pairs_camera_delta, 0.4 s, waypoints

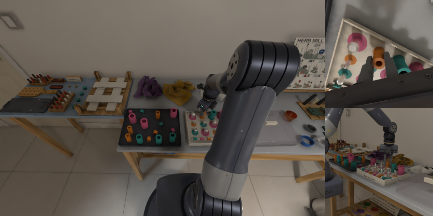R 236 28 769, 0 64 77, 73 -52 44, 24. Base. Head 0 50. Camera 1472, 0 -64 -77

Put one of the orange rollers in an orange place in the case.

position x=+1 y=+0 z=+0 rotation rx=+0.1 ry=+0.0 rz=+0.0 grip=+15 | base forward=+0 left=+0 turn_left=+0.0
